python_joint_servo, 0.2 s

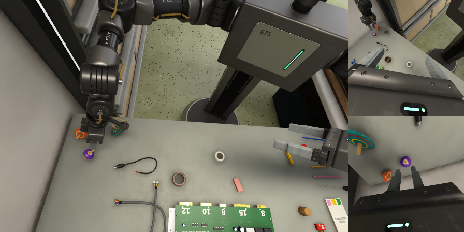R joints 104 45 -113 77 -65 -10 -1, 684 -461 105, 42 -18 -89, 79 56 25, 28. L joints 101 38 -69 103 -63 39 -131, 479 72 338, -17 -77 -61, -80 47 -37, 110. Torso joints 699. Camera 749 -168 724, -43 -11 -90, -42 90 9
right.servo_j([1.822, 0.778, -1.964, 1.340, -1.130, -0.166, -0.017])
right.gripper.move(0.028)
left.servo_j([1.764, 0.657, -1.196, 1.801, -1.100, 0.685, -2.280])
left.gripper.move(0.110)
torso.move(0.699)

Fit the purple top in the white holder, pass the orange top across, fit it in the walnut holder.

right.servo_j([1.796, 0.751, -1.961, 1.279, -1.136, -0.137, -0.014])
left.servo_j([1.764, 0.657, -1.194, 1.804, -1.099, 0.685, -2.278])
